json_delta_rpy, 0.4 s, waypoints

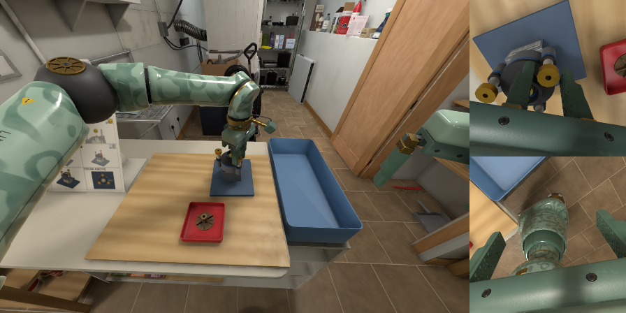R 382 -267 285, 0 0 -100, -32 -95 0, 110. L 562 64 154, 1 1 -100, -92 40 -1, 31. Camera 178 14 493, 75 12 -65, 16 -99 0

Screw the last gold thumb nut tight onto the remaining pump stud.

{"right": {"position": {"x": 0.1, "y": -0.2, "z": -0.1}, "rotation": {"roll": -0.3, "pitch": 0.0, "yaw": 0.3}}, "left": {"position": {"x": 0.0, "y": -0.8, "z": -0.5}, "rotation": {"roll": -0.3, "pitch": 0.1, "yaw": 56.3}}}
